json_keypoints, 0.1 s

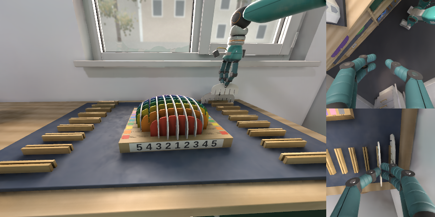R 587 -492 128, 6 -1 -100, 95 -31 7, 0, tips 0 -8 145, 12 8 146, -12 8 146. L 244 477 259, 5 2 -100, -90 -44 -6, 20, tips 0 19 145, 12 -18 147, -12 -18 147. Base. Head -21 21. Camera 185 -33 204, 87 -33 -36, -35 -94 0
{"right": {"points": [579.4, -490.3, 248.1, 577.7, -488.8, 127.7, 596.7, -495.1, 129.0], "thumb": [0.0, -7.7, 145.3], "index": [11.5, 7.7, 146.5], "middle": [-11.5, 7.7, 146.4]}, "left": {"points": [237.2, 474.0, 378.7, 225.7, 467.9, 257.7, 261.6, 485.5, 260.0], "thumb": [0.0, 19.2, 145.3], "index": [11.5, -17.9, 146.6], "middle": [-11.5, -17.9, 146.9]}, "base": [0.0, 0.0, 0.000], "head": [-0.358, 0.368]}

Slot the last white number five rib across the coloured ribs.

{"right": {"points": [573.6, -481.5, 286.6, 571.7, -480.2, 166.2, 590.9, -485.6, 167.5], "thumb": [0.0, 0.3, 141.6], "index": [11.5, 0.7, 143.8], "middle": [-11.5, 0.8, 143.7]}, "left": {"points": [237.1, 474.0, 378.6, 225.6, 467.9, 257.6, 261.5, 485.5, 259.9], "thumb": [0.0, 19.3, 145.2], "index": [11.5, -18.0, 146.5], "middle": [-11.5, -18.1, 146.8]}, "base": [0.0, 0.0, -0.001], "head": [-0.356, 0.367]}
